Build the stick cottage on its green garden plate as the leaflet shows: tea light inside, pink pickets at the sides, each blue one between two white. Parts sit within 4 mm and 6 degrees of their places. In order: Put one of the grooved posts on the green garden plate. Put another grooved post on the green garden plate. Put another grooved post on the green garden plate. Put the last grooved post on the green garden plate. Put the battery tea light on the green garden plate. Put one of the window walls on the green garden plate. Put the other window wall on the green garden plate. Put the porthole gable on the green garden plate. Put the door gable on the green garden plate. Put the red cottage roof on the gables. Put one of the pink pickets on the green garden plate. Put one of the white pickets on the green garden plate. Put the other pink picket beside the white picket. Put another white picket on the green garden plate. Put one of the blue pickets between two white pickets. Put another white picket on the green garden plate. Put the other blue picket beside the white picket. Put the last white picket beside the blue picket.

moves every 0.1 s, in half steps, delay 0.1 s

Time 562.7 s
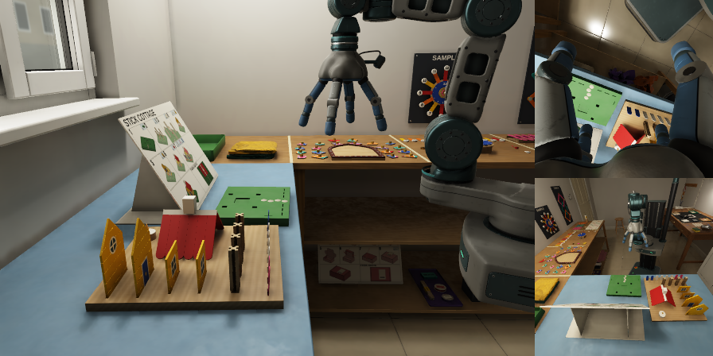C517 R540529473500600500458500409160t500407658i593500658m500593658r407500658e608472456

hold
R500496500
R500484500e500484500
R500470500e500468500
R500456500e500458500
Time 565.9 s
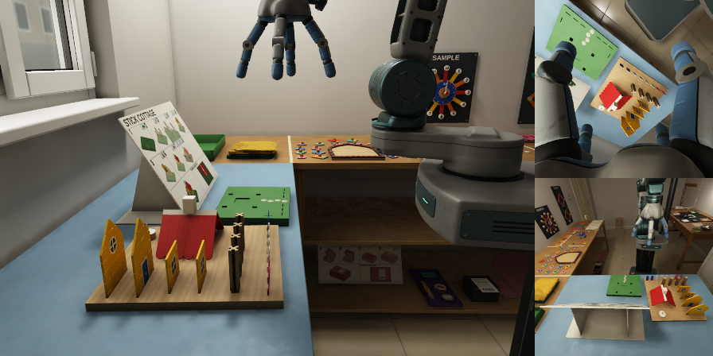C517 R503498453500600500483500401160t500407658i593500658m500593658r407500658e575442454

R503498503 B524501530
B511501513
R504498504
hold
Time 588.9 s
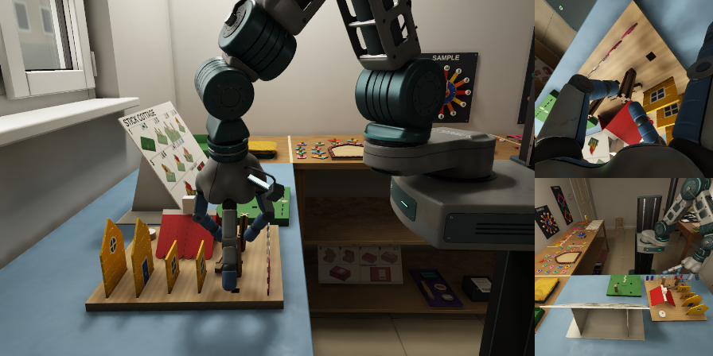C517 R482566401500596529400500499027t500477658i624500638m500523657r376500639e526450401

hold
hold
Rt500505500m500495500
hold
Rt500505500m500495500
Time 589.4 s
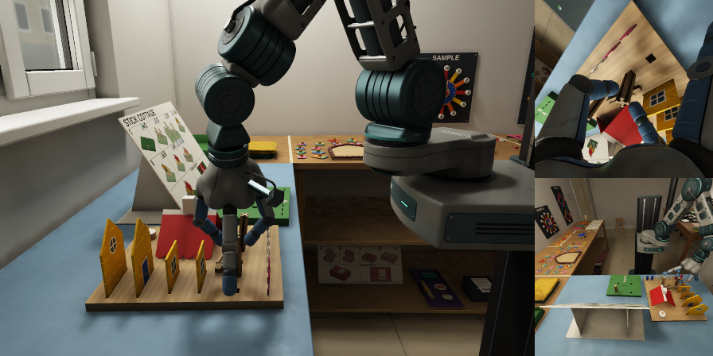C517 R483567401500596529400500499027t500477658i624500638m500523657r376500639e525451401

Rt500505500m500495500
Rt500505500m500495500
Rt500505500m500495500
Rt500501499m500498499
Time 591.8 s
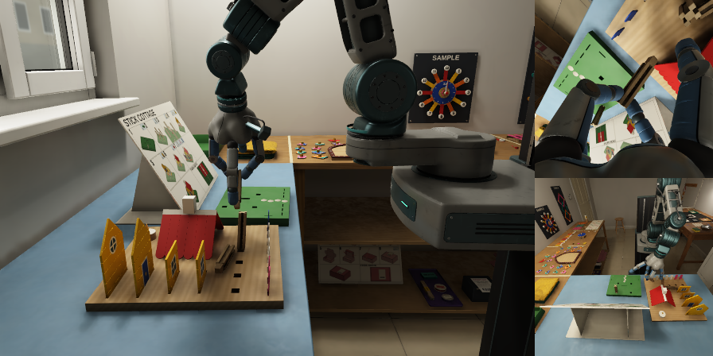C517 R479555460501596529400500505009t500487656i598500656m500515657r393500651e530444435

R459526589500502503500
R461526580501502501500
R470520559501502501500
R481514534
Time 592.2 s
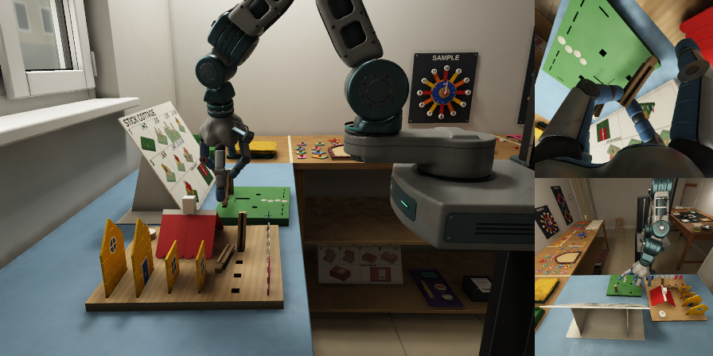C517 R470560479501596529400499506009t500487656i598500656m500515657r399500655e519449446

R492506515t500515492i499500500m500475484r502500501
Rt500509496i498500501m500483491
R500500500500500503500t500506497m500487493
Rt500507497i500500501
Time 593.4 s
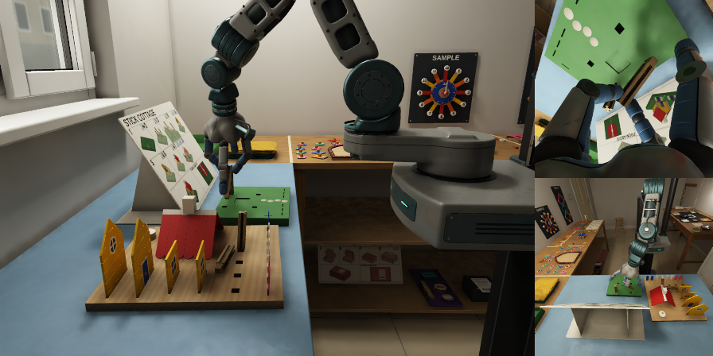C517 R471560493500596529400498507010t500486657i597500656m500515657r402500655e520449455

R540492602t500512494m500481489
R540500602t500514492m500478487
R540510602t500515491m500476485
R542516601t500517490m500473482
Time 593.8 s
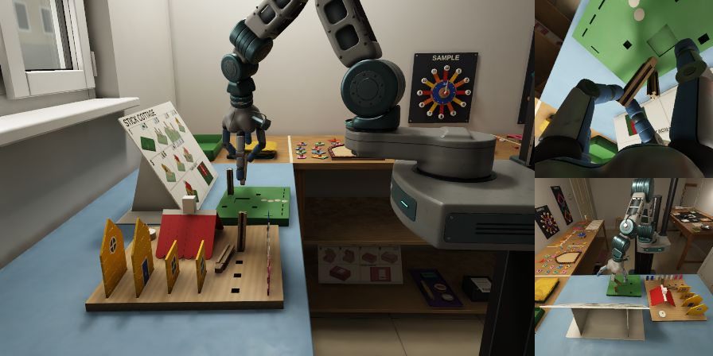C517 R481558517500596529400498507009t500486657i597500656m500515657r403500656e525449467

R538522595t500517490m500472481
R535526584
R525524562t500515492m500475484
R516518536t500512494m500478487
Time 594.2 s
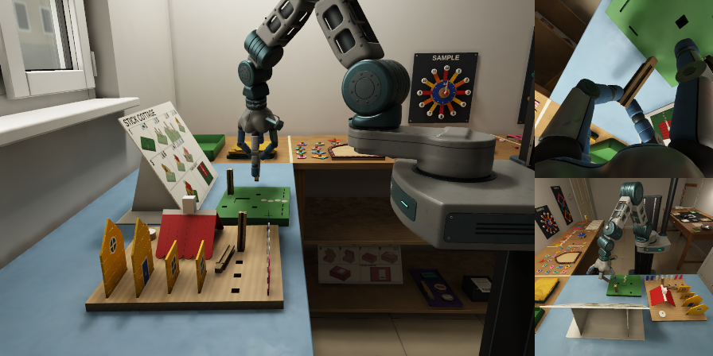C517 R490563537500596529400498507009t500487656i597500656m500515657r403500656e527452481

R508510515t500511494i499500500m500480488r501500501
R502502504t500507497m500487493
hold
hold
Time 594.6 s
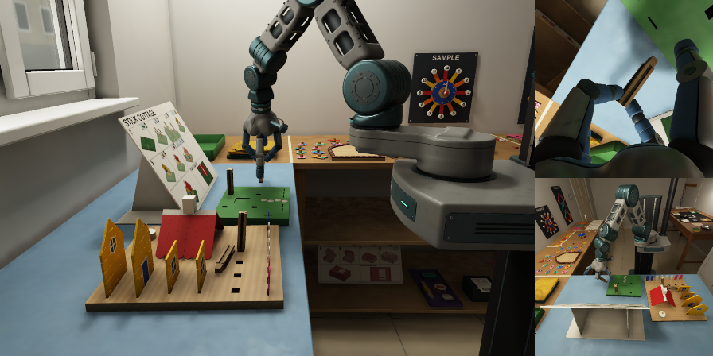C517 R492566542500596529400498507010t500486657i596500656m500515657r403500656e527454485

Ri501500500r499500500
hold
R501506499
R501518496
R501526496
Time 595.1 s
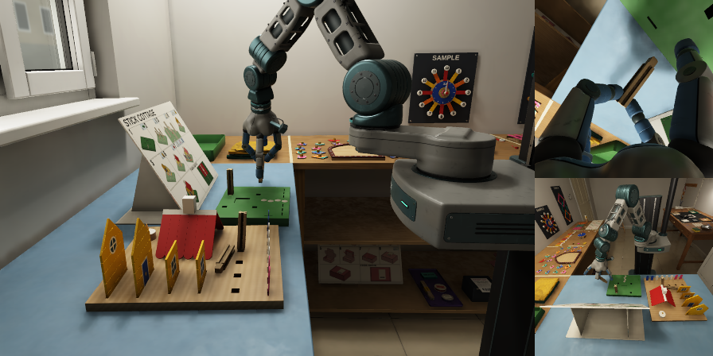C517 R492566542500596529400498507010t500486657i597500656m500515657r403500656e527454485

R500526494
R499516492
R499504486
R499492483
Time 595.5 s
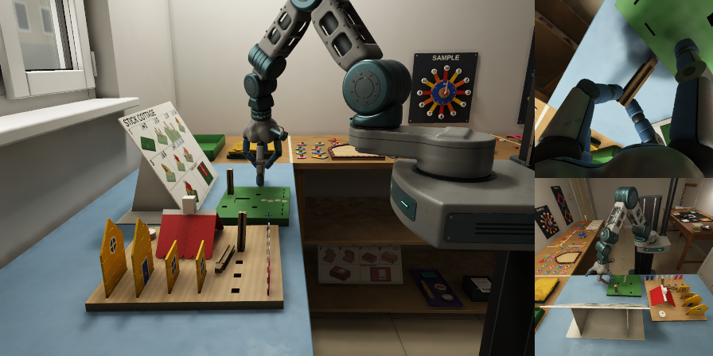C517 R492571541500596529400498507010t500486657i597500656m500515657r403500656e525455486

R499488480
R499486477
R499486477
R500488476
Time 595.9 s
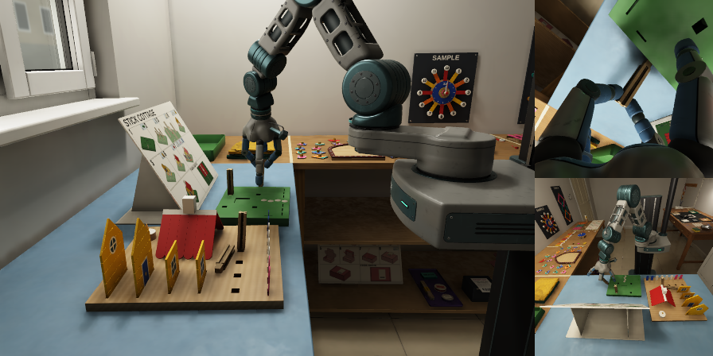C517 R492569537500596530400498507010t500485657i597500656m500515657r403500656e526454483

R498490475
R498494475
R498494475
R499496477499500499500
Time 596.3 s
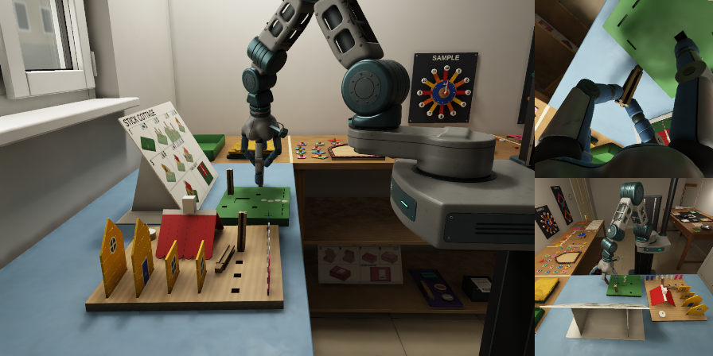C517 R491567532500596530400498507010t500485657i597500656m500515657r403500656e527452479

R497498479
R498500485
R499500492
R500496500
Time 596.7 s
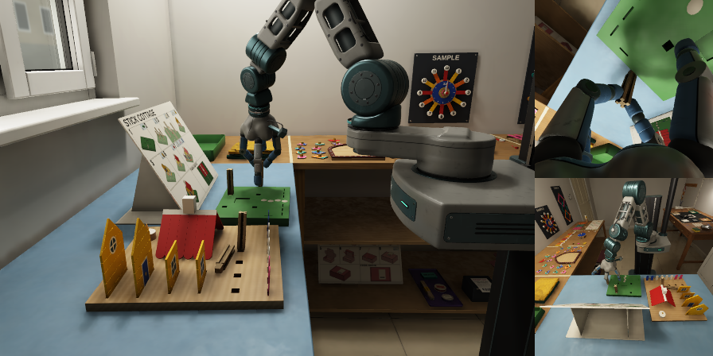C517 R491566527500596529400498507010t500485657i597500656m500515657r403500656e527451476

R500488506500500500500
R502478507
R502470504
R498472490
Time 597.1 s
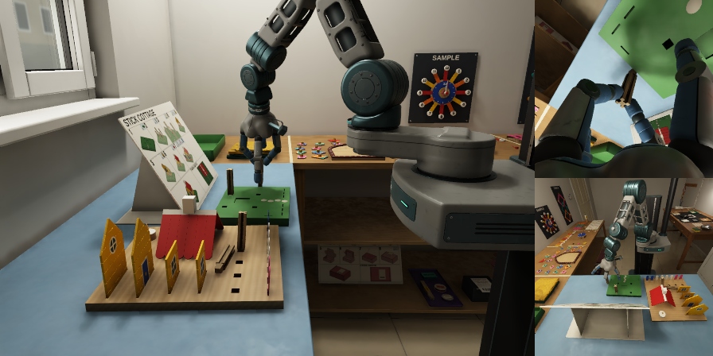C517 R491564528500596529400498507010t500485657i597500656m500515657r403500656e528450475

R498480469
R496488451
R498496439
R498504436
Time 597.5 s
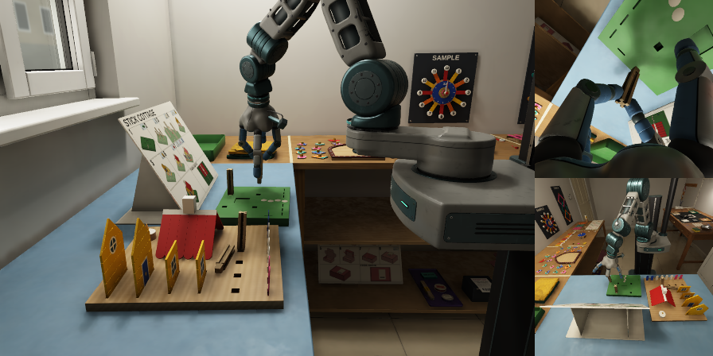C517 R491559522500596529400498507010t500485657i597500656m500515657r403500656e531447470

R496506438
R497506449
R498510466
R499510483t500509495m500488494r500500499
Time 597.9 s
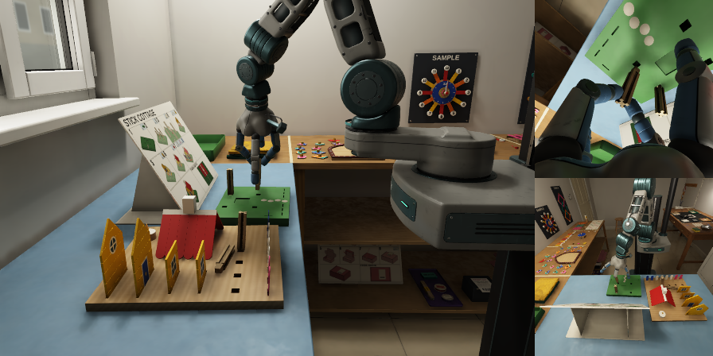C517 R490560509500596530400498507010t500485657i597500656m500515657r403500656e531446462

hold
R500502500
hold
hold
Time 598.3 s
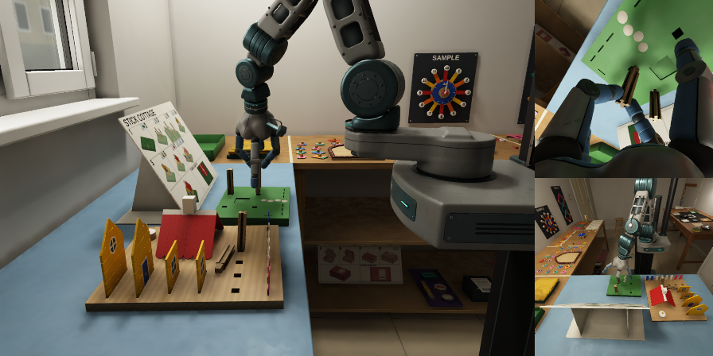C517 R490561507500596529400498507010t500486657i597500656m500515657r403500656e530446462

R500502500506500500500
R500502500514500499500
R499504499517498499500
R497502500517498499500
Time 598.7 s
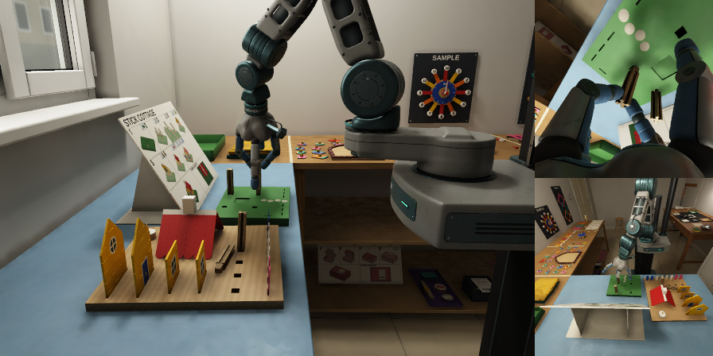C517 R490562507501594534400498507010t500486657i597500656m500515657r403500655e529446460

hold
hold
hold
hold
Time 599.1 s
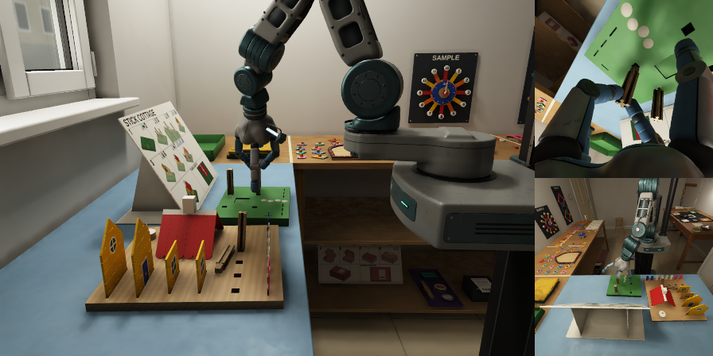C517 R489562507501591540400498506010t500486657i597500656m500515657r403500655e526447458

R501502499
R501504499503500500500
R500508500
R499510499500500500500
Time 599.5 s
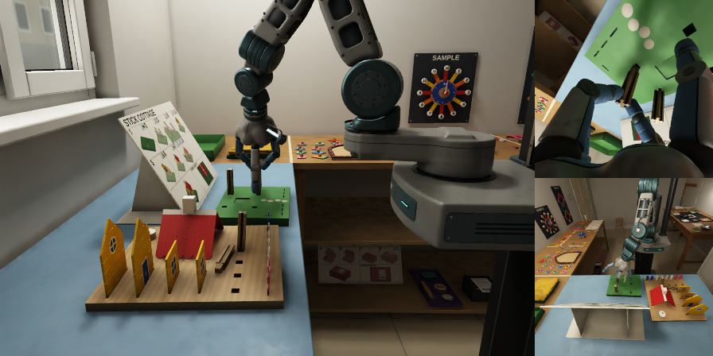C517 R490562508501591541400498506010t500486657i597500656m500515657r403500655e526447458

R500512500
R500512500
R500512500
R500510500
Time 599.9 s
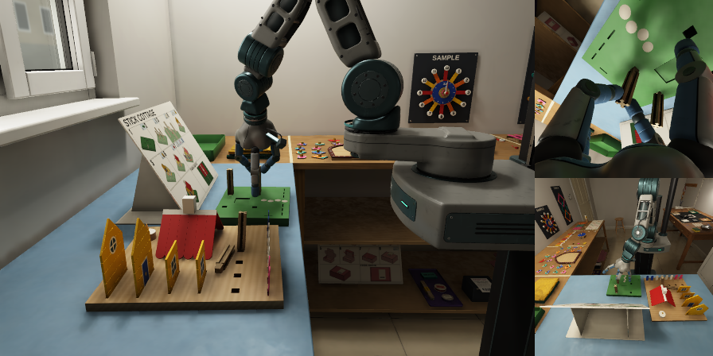C517 R489565507501591541400498506010t500486657i597500656m500515657r403500655e524448458

R500510500
R500512500
R500510500
R500500500t500509496m500485492
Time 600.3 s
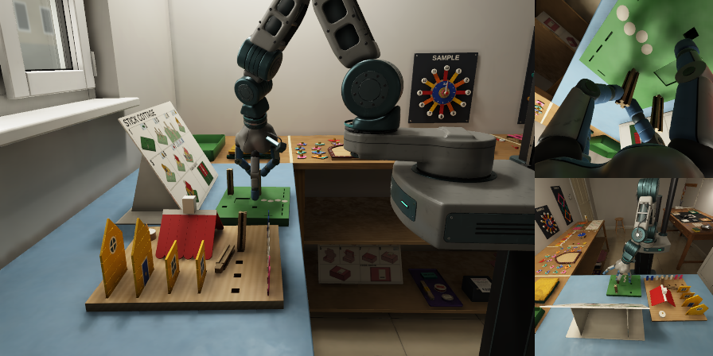C517 R489567507501591541400498506010t500486657i597500656m500515657r403500655e522449459

Rt500511495m500483490
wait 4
Rt500510495m500485492
Rt500504498m500493497
Rt500499500m500501500
Rt500497500m500503500
Rt500496500m500504500
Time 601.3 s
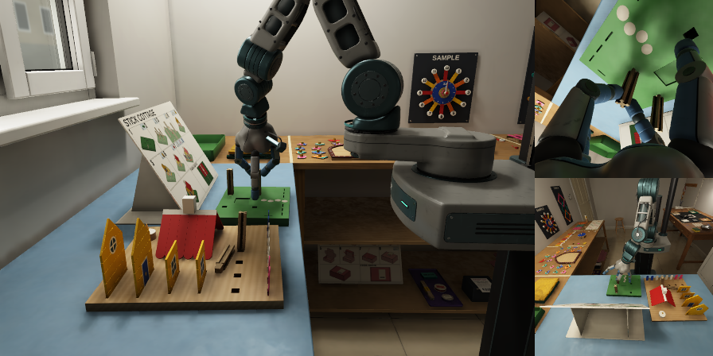C517 R489567507501591541400498506012t500485657i597500656m500516657r403500655e522449459

Rt500494500i510500495m500505500r490500495
Ri515500491r483500490
Ri515500491
Ri513500491r483500489
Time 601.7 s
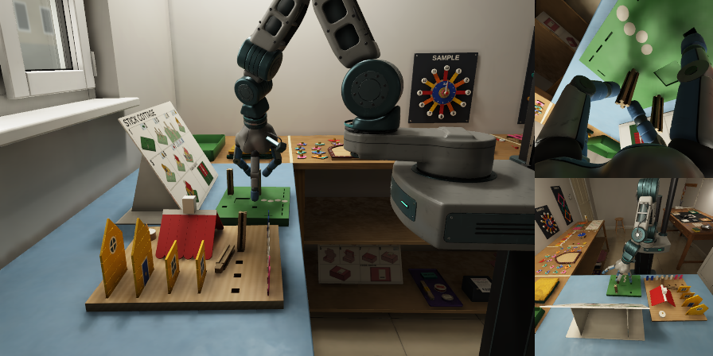C517 R489567507501591541400498506023t500479657i607500651m500521657r392500650e522449459

R500490500i513500490r488500492
R501478501i511500491r491500493
R501466490
R498458472497500500500t500498500m500502500r498500498
